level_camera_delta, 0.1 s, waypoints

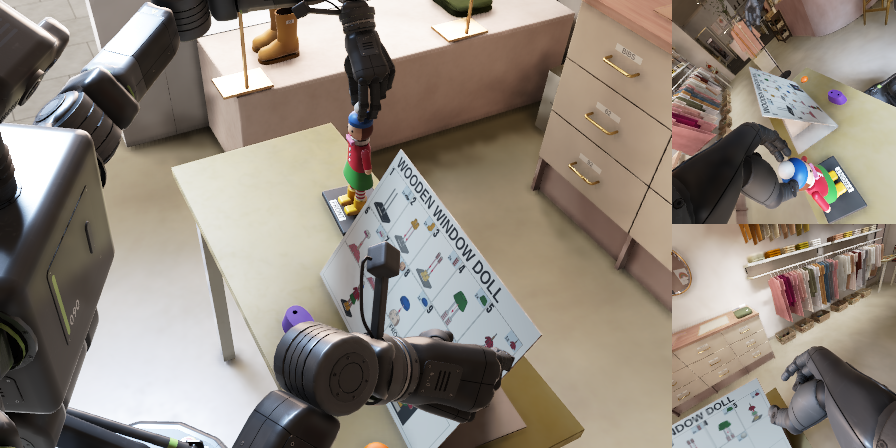R 154 606 434, 30 65 70, 92 0 -39, 24, tips 15 20 124, 15 74 125, 6 43 74, -10 40 66, -21 39 60. L 53 715 1054, -1 100 1, -35 -1 93, 33, tips 15 -22 124, 24 -70 125, 7 -70 125, -10 -41 61, -22 -40 55. Base. Camera 982, 1 70 72, 100 -1 0

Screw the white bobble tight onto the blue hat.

R501501499500499499499t500500500i500500500m500500500r500500499l499500500 L501500500499446499499t500499501i500500500m500500500r500500502l500501501 B500500500
